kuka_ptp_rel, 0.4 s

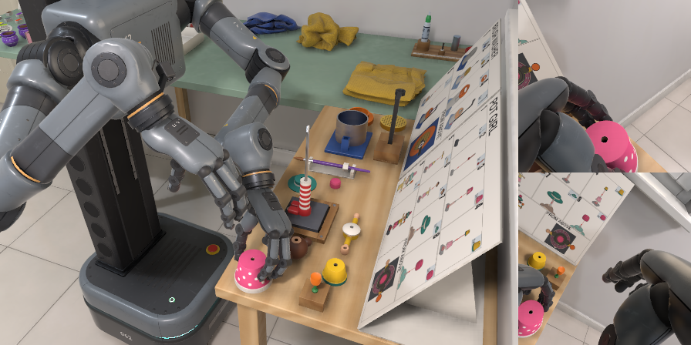R joints 17 62 12 129 61 -99 32, 507 -351 238, 0 0 -100, 100 0 0, 96, tips 17 -13 122, 29 106 123, 6 107 125, -18 107 121. L joints 64 6 -72 79 32 -52 87, 543 -285 40, -13 -47 -87, -96 27 0, 51, tips 17 -13 123, 26 -78 125, 6 -82 124, -13 -41 60. Torso joints 512. Base. Camera 836 -779 680, -39 70 -60, 88 47 -3

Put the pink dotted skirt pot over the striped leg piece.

R: PTP_REL {A1 -0.30, A2 -0.12, A3 -0.04, A4 0.15, A5 -0.23, A6 0.18, A7 -0.01}
L: PTP_REL {A1 5.25, A2 5.81, A3 4.74, A4 6.46, A5 13.01, A6 -1.82, A7 -10.37}
L: GRIP(35.9)
L: SET_ring({ring_x 0.0, ring_y -1.0, ring_z -1.8})
SET_torso({t1 2.0})
